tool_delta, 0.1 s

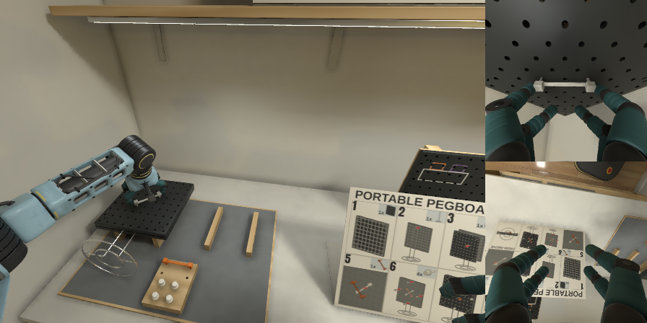R 318 331 141, 2 94 34, -100 0 4, 55, tips 19 -36 131, 19 35 131, -19 36 131, -19 -36 131. L -314 501 559, -25 90 36, -83 -1 -56, 78, tips 19 45 131, 19 -49 131, -19 -21 129, -19 21 129. Base. Head 21 34. Camera 1486, 0 57 82, 100 0 0

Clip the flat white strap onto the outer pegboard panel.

R500500500500500500501t500500500i500500500m500500500r500500500 L505500509500500500485t500492500i500515500m500490501r500510501 B500500500 E500500
